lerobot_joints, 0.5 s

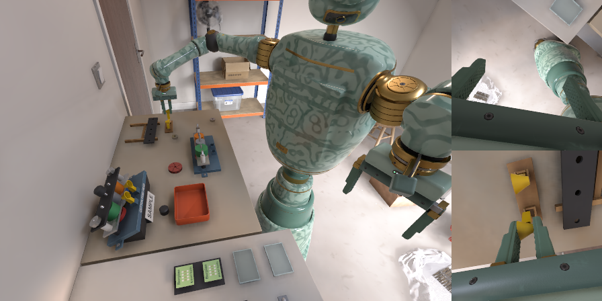R joints 99 79 -113 86 117 -86 -37, 409 -543 981, -1 -1 -100, 93 -36 0, 19. L joints 72 87 -44 130 158 -139 99, 301 379 1176, 0 0 -100, 0 -100 0, 110. Torso joints 401. Base. Camera 695 433 1528, -43 -65 -63, -84 54 2
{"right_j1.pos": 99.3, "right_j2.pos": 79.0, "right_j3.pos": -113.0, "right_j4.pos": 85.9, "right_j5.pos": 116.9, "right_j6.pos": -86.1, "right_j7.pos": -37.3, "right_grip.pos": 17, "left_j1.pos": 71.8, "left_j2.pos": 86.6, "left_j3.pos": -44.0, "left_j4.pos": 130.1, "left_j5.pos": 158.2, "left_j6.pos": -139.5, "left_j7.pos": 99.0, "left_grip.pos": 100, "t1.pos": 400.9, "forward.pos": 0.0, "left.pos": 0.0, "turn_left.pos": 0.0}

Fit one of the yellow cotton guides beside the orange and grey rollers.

{"right_j1.pos": 106.6, "right_j2.pos": 82.0, "right_j3.pos": -112.3, "right_j4.pos": 110.3, "right_j5.pos": 117.6, "right_j6.pos": -96.5, "right_j7.pos": -11.5, "right_grip.pos": 8, "left_j1.pos": 71.3, "left_j2.pos": 86.8, "left_j3.pos": -44.1, "left_j4.pos": 130.2, "left_j5.pos": 157.2, "left_j6.pos": -138.6, "left_j7.pos": 98.2, "left_grip.pos": 100, "t1.pos": 403.2, "forward.pos": 0.0, "left.pos": 0.0, "turn_left.pos": 0.0}
